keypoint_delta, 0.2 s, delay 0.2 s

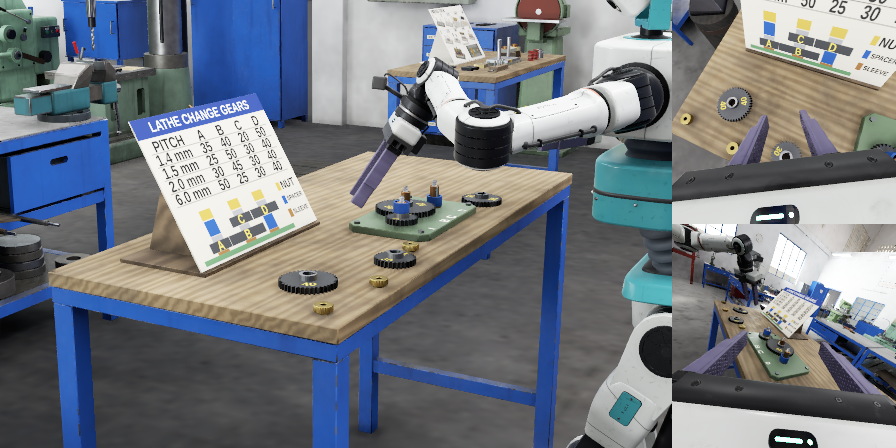R 422 405 2276, -90 7 -44, -44 -22 87, 128. L 45 453 1879, -54 84 -1, -1 0 100, 56. Base. Camera 1441, 0 26 97, 100 0 0

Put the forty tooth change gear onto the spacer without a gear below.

R500500500 L453504424479497460521496466 B500500500
